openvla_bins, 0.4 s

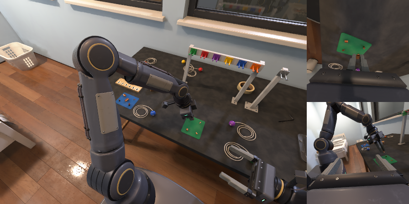R 258 203 462, -80 -41 44, 60 -50 62, 110. L 193 74 687, 45 58 68, 11 -79 60, 12. Base. Camera 639, 0 -65 -76

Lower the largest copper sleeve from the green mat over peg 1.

128 128 128 128 128 128 255 73 85 146 176 138 155 0 128 128 128
